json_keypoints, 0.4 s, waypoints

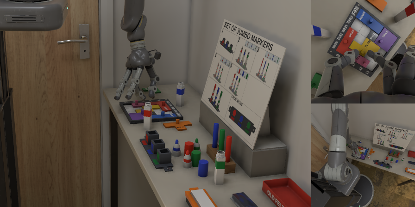R 448 198 67, 18 -27 -95, -74 -67 5, 22, tips 0 -24 176, 30 123 159, 0 22 178, -30 124 157. Base. Camera 328 -1582 691, 8 93 -35, 100 -8 3
{"arm": {"points": [426.3, 230.2, 180.5, 463.9, 212.0, 66.1, 432.9, 184.1, 68.0], "thumb": [0.0, -23.5, 176.1], "index": [30.3, 122.6, 158.9], "middle": [0.0, 21.6, 178.4], "ring": [-30.3, 124.5, 157.2]}, "base": [0.0, 0.0, 0.000]}

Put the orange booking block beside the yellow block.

{"arm": {"points": [444.5, 191.9, 235.6, 486.3, 180.5, 121.2, 455.4, 143.9, 123.6], "thumb": [0.0, -26.0, 176.1], "index": [30.3, 125.4, 156.8], "middle": [0.0, 24.1, 178.4], "ring": [-30.3, 124.3, 157.7]}, "base": [0.1, 0.0, 0.000]}
